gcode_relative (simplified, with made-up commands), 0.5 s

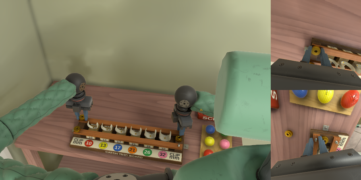R 625 -15 63, 0 0 -100, -99 -11 0, 19. L 741 427 63, 0 0 -100, -23 -97 0, 28. Base. Camera -148 223 1022, 74 -4 -67, -6 -100 -1

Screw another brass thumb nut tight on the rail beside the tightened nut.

T1 G91 G1 X-0.5 Y0.4 Z-0.2 A-0.1 B0.2 C7.0 S36.6
T2 G91 G1 X0.0 Y0.0 Z0.0 A0.1 B0.1 C7.0 S43.3
